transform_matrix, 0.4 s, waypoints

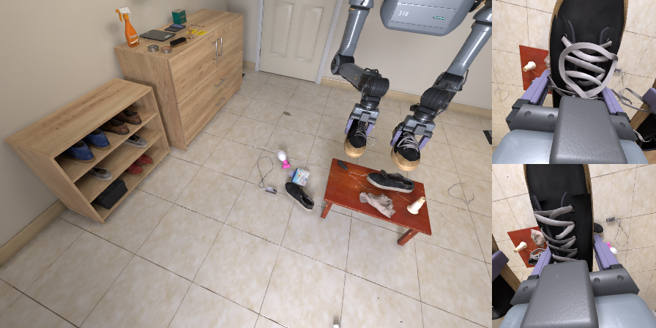R 463 -102 778, 14 0 -99, 0 -100 0, 70. L 463 98 777, 14 0 -99, 0 -100 0, 87. Base. Camera 1402 -262 1405, -65 -25 -72, -38 92 3
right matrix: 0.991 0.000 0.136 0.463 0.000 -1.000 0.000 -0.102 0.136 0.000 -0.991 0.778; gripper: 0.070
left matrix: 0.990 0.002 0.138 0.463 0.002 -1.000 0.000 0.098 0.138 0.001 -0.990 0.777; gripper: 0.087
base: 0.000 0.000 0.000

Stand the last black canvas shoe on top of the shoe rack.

right matrix: 0.990 0.000 0.139 0.464 0.000 -1.000 0.000 -0.102 0.139 0.000 -0.990 0.779; gripper: 0.061
left matrix: 0.990 0.002 0.141 0.464 0.002 -1.000 -0.001 0.098 0.141 0.001 -0.990 0.779; gripper: 0.047
base: 0.005 -0.001 -0.007
